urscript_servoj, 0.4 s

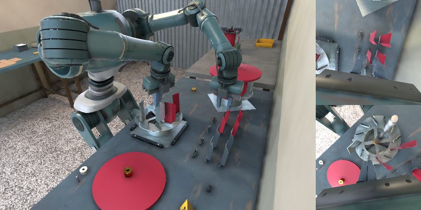R joints 109 29 -112 118 -68 69 -75, 322 -67 187, -20 7 -98, 43 90 -2, 0. L joints 104 6 -127 66 -67 75 139, 544 87 146, -2 20 -98, 100 -5 -3, 28. Torso joints 406. Base. Camera 663 -596 561, -46 72 -52, 86 51 -6
servoj([1.9006, 0.5087, -1.9618, 2.0650, -1.1892, 1.1977, -1.3036]) # right
rq_move(254) # right
servoj([1.8208, 0.0978, -2.2185, 1.1566, -1.1723, 1.3040, 2.4211]) # left
rq_move(190) # left
set_torso([0.406])
set_base([0.000, 0.000, 0.0000])

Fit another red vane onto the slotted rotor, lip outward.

servoj([1.9006, 0.5096, -1.9620, 2.0658, -1.1894, 1.1973, -1.3036]) # right
rq_move(255) # right
servoj([1.7957, 0.0802, -2.2306, 1.1290, -1.1791, 1.2947, 2.4591]) # left
